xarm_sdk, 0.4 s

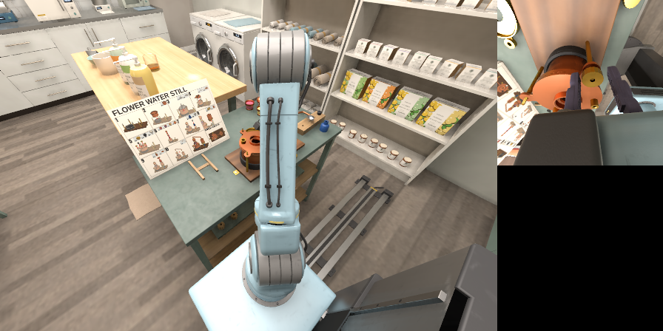R 415 -347 138, 0 0 -100, -96 -28 0, 37. Base. Camera 0 134 642, 51 -43 -75, -65 -76 0
arm.set_servo_cartesian([415.0, -347.0, 138.1, -179.7, 0.0, -73.7])
arm.set_gripper_position(435)
base.move(0.0, 0.0, 0.0)

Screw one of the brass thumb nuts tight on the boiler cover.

arm.set_servo_cartesian([404.8, -336.7, 138.2, -179.8, 0.0, -21.1])
